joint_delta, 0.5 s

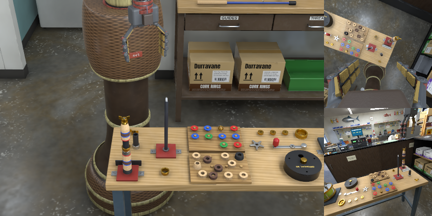R joints 8 11 24 104 1 37 -11, 561 -70 430, 8 -1 -100, 5 -100 1, 117. Torso joints 449. Base. Camera 1798 -462 1153, -76 28 -59, 34 94 0

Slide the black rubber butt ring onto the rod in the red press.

R390498491468517461540433 B500500500
